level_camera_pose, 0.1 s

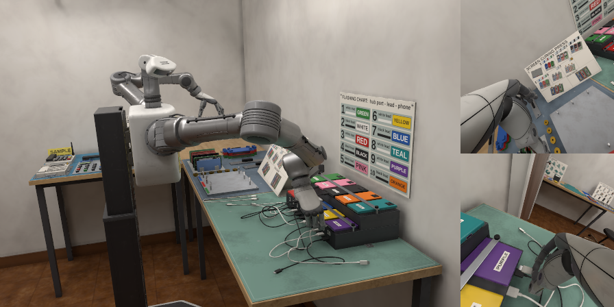R 263 566 1181, 16 97 15, 10 14 -99, 0, tips 18 39 122, 22 53 123, 7 48 68, -11 47 61. L -120 300 1986, 0 100 0, -97 0 -24, 104, tips 9 10 133, 25 -112 135, 6 -113 135, -11 -113 131. Base. Camera 633, -1 24 97, 100 5 0
R566642545516597515510514401000t500500500i500500500m500500500r500500500 L470575746500600500403500476104t500500500i500500500m500500500r500500500 B500500500

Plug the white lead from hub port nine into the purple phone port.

R566642545520597511513508401000t500507497i500492495m500500501
